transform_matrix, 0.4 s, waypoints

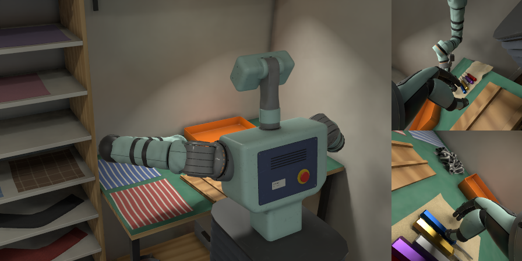R 442 -186 31, 0 0 -100, 99 12 0, 32, tips 12 17 104, 17 62 105, 3 62 105. L 375 0 107, -2 -37 -93, 3 93 -37, 30, tips 13 -18 104, 18 -61 106, 4 -61 105. Base. Camera -899 811 1013, 78 -44 -44, -49 -87 2
right matrix: -0.120 0.993 0.000 0.442 0.993 0.120 0.001 -0.186 0.001 0.000 -1.000 0.031; gripper: 0.032; thumb: 0.012 0.017 0.104; index: 0.017 0.062 0.105; middle: 0.003 0.062 0.105
left matrix: -1.000 0.027 -0.015 0.375 0.031 0.928 -0.370 0.000 0.004 -0.371 -0.929 0.107; gripper: 0.030; thumb: 0.013 -0.018 0.104; index: 0.018 -0.061 0.106; middle: 0.004 -0.061 0.105
base: 0.000 0.000 0.000

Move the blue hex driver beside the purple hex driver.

right matrix: -0.121 0.993 -0.001 0.447 0.993 0.121 0.000 -0.184 0.000 -0.001 -1.000 0.019; thumb: 0.013 0.017 0.104; middle: 0.004 0.062 0.105
left matrix: -1.000 0.027 -0.015 0.375 0.031 0.928 -0.371 0.000 0.004 -0.371 -0.929 0.107; thumb: 0.013 -0.017 0.104; index: 0.017 -0.061 0.106; middle: 0.003 -0.061 0.104
